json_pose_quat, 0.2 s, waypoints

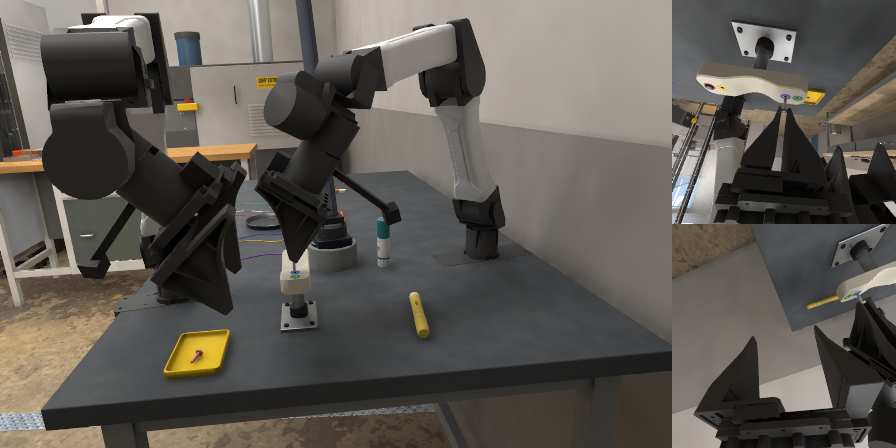R 384 -201 141, -2 70 -72, -97 16 18, 75. L 255 -105 121, -14 -54 -83, 97 -25 0, 9. Camera 861 -184 332, -94 21 -27, 23 97 -5
{"right": {"position": [0.384, -0.201, 0.141], "rotation": [0.225, -0.572, 0.729, 0.302], "gripper": 0.075}, "left": {"position": [0.255, -0.105, 0.121], "rotation": [0.179, 0.755, 0.588, -0.231], "gripper": 0.009}}

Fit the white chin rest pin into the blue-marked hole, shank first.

{"left": {"position": [0.255, -0.105, 0.118], "rotation": [0.178, 0.754, 0.588, -0.231], "gripper": 0.005}}
